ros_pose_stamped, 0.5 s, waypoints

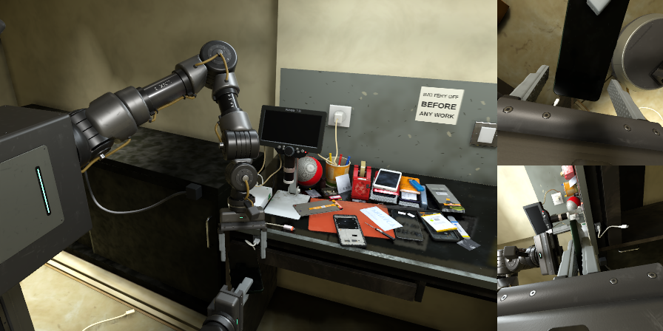R 457 287 767, 4 100 -1, -1 -1 -100, 8. L 409 378 779, 13 -25 -96, -88 -47 1, 92. Camera 712 -356 1400, -33 84 -42, 93 37 0
right_pose: {position: {x: 0.4567, y: 0.2866, z: 0.7671}, orientation: {x: -0.710, y: 0.017, z: -0.011, w: 0.704}}
right_gripper: {position: 0.0082}
left_pose: {position: {x: 0.4087, y: 0.3784, z: 0.7786}, orientation: {x: 0.849, y: -0.509, z: 0.119, w: 0.075}}
left_gripper: {position: 0.0924}

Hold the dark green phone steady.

right_pose: {position: {x: 0.4566, y: 0.2865, z: 0.7681}, orientation: {x: -0.708, y: 0.017, z: -0.011, w: 0.705}}
right_gripper: {position: 0.0000}
left_pose: {position: {x: 0.4036, y: 0.3913, z: 0.8011}, orientation: {x: 0.850, y: -0.505, z: 0.145, w: 0.053}}
left_gripper: {position: 0.0814}
